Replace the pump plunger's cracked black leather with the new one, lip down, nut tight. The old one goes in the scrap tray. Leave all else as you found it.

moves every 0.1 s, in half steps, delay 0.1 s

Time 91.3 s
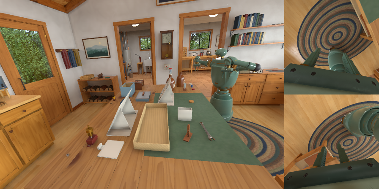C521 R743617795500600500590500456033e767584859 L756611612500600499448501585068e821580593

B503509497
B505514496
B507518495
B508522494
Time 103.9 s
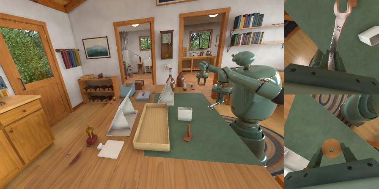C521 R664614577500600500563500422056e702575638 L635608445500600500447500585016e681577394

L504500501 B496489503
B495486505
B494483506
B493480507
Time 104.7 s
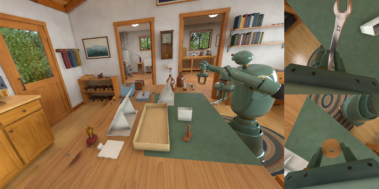C521 R671614590500600500566500425056e706575652 L647608457500600500444500583016e694577408

B489464510
B488462511
B487459511
B486457512
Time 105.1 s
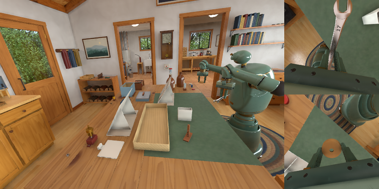C521 R677614603500600500568500427056e710575666 L657608469500600500442500581016e706577422

B486454513
B485452513
B484450514
B484448514
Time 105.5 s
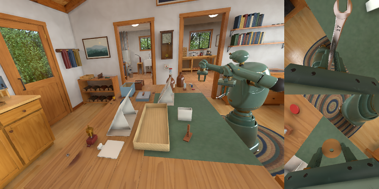C521 R684614619500600500571500430056e714575683 L670608484500600500438500579016e721577439

B484447515
B483446515
B483444515
B482443516
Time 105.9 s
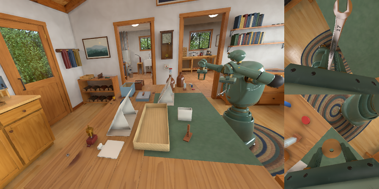C521 R691614637500600500574500433056e719575703 L684608502500600500435500576016e736577459

B482442516
B482441516
B482440517
B482440517
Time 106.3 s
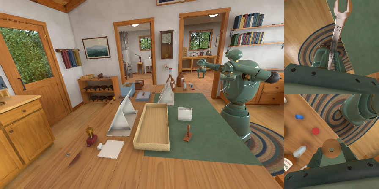C521 R698614658500600499578500437056e722575725 L697608523500600500431500572016e752577482

B481440516
B481440516
B482440517
B482440517
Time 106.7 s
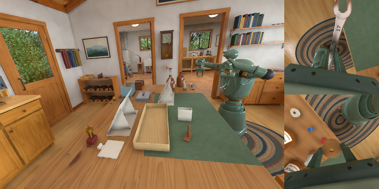C521 R704614679500600499581500441056e724575747 L710608544500600500427500569016e767577507

B481441516
B482442516
B482442516
B482443516
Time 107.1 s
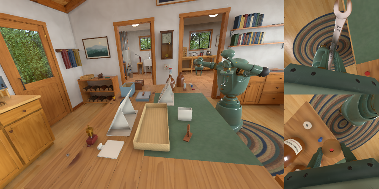C521 R709614700500600499584500445056e726575769 L722608565500600500424500565016e781577531

B483445515
B484447515
B484448514
B484449514
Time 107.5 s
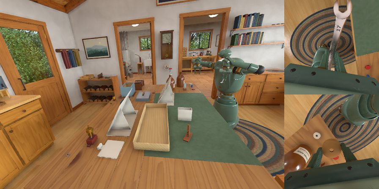C521 R712614720500600500586500449056e726575789 L731608586500600500421500561016e792577554

B485451514
B486454513
B486456512
B487458511
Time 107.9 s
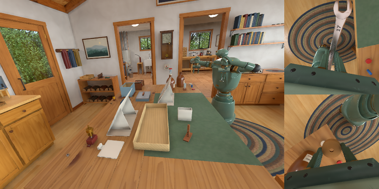C521 R714614737500600499588500453056e725575807 L739608604500600500419500558016e801577574

B488461511
B488463510
B489466509
B490469509
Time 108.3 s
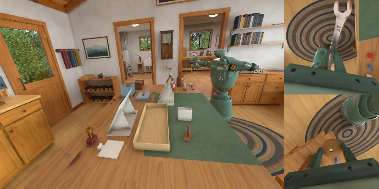C521 R715614750500600499590500456056e724575820 L744608618500600500417500556016e807577591

B491472508
B492475507
B493477506
B494481505
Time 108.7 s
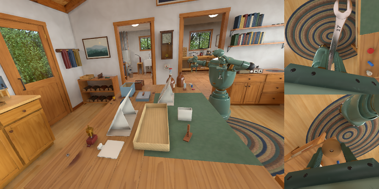C521 R716614760500600499591500458056e723575830 L748608628500600500416500554016e811577602

B495484504
B496487504
B497491503
B498494501
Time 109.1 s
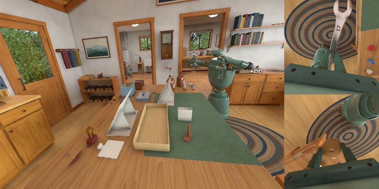C521 R716614765500600499591500459056e723575835 L750608634500600500415500553016e813577608

hold
hold
hold
hold
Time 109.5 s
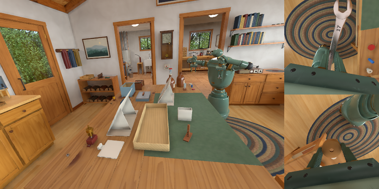C521 R716614765500600500591500459056e723575836 L750608634500600500415500553016e813577609

hold
hold
B500497502
B501493504
B502489506
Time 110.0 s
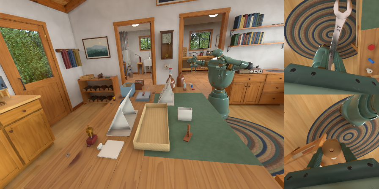C521 R716614765500600500591500459056e722575836 L750608634500600500415500552016e813577610

B502485509
B503482511
B504478513
B504474515
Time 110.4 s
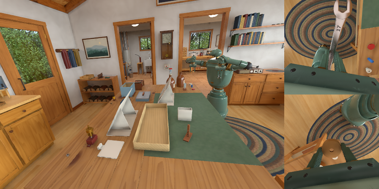C521 R713614769500600500592500462056e716575840 L750608639500600500413500550016e815577617

B505470517
B506466520
B506463522
B507460524
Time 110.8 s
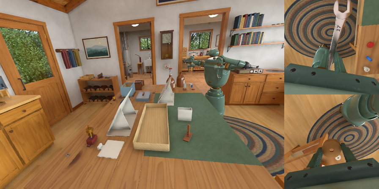C521 R706614775500600500594500467056e704575846 L751608647500600500411500545016e817577630

B508456526
B508453527
B509451529
B509448531
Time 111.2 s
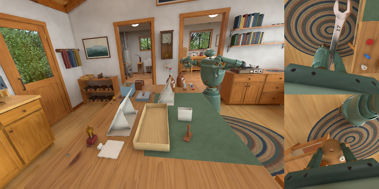C521 R696614783500600500597500475056e687575854 L751608659500600500407500537016e817577647

B509444533
B511442534
B512440535
B512438536
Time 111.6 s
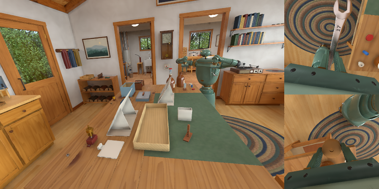C521 R681614791501600500599499485056e666576861 L749608674500600500404500528016e816577670

B512436538
B512435539
B513433540
B513431540
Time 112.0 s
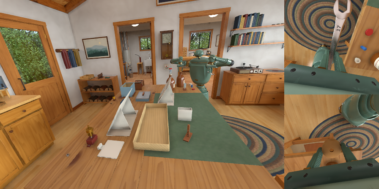C521 R666613799500600500600500497056e640574864 L747608691500600500401500516016e814578695

B513429541
B513429542
B513429542
B514428542
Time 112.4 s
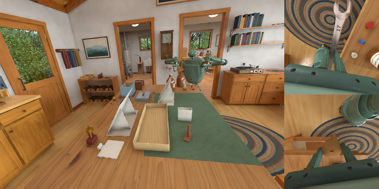C521 R646614806500600499600500510056e613574867 L740608709500600500400500503016e807578722

B514427543
B514427543
B514427543
B514428543
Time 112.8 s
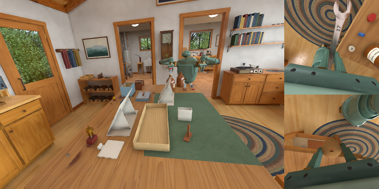C521 R625614810500600499597500523056e584574866 L731608727500600500401500490016e796578748

B513428542
B514429541
B514430542
B512431540
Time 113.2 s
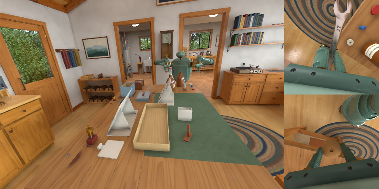C521 R605614810500600500594500535056e555575864 L721609741500600500403500477016e781577772

B512432539
B513434539
B512436538
B511438537
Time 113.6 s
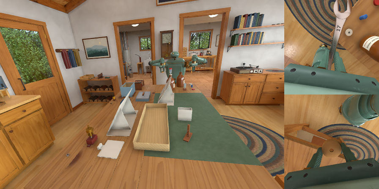C521 R585614809501600500588500547056e530575857 L709609755500600500406500465016e766577793

B511440536
B511442534
B510445532
B509447531
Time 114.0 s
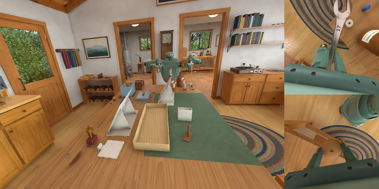C521 R568614806501600500583500556056e509575847 L697609766500600500411500455016e750577809

B509450529
B508453527
B508456526
B507460524
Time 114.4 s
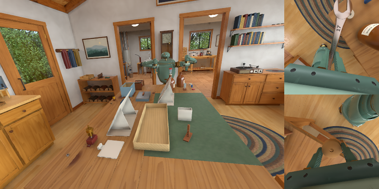C521 R554614802501600500578500563056e492575838 L687609774500600500415500447016e736577821

B506463522
B506466520
B505470518
B504474515
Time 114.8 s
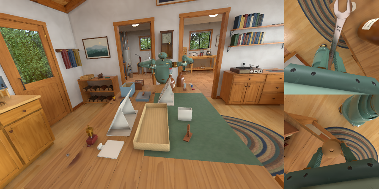C521 R545614799501600500573500568056e481575831 L679608779500600500419500442016e725577829

B504477513
B503481511
B502485509
B502489506
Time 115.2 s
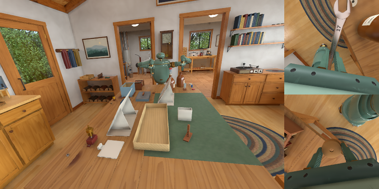C521 R539614796501600500571499571056e475575827 L673609782500600500421500439016e719577833

B501493504
hold
hold
hold
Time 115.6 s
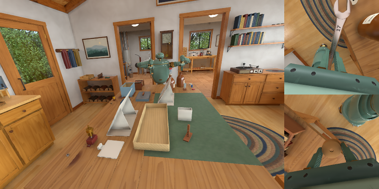C521 R538614795501600500570500572056e474575826 L672608782500600500422500438016e717577834

hold
hold
hold
B500498501
B499495502
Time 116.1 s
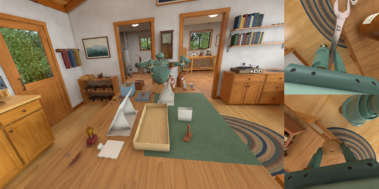C521 R538614795501600500570500572056e473575826 L672609782500600500422500438016e717577834

B498492504
B498490505
B498487506
B497484508
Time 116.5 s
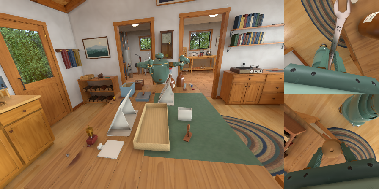C521 R535614796501600500569500572056e470575825 L670609785500600500422500437016e714577837

B496481509
B496479510
B496476511
B495473512
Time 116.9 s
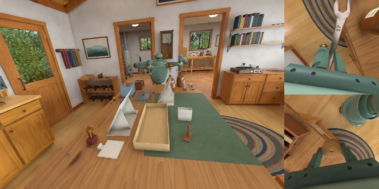C521 R530614797501600500567500574056e463575824 L665608789500600500424500435016e706577843

B494471514
B494469515
B494466516
B494464517
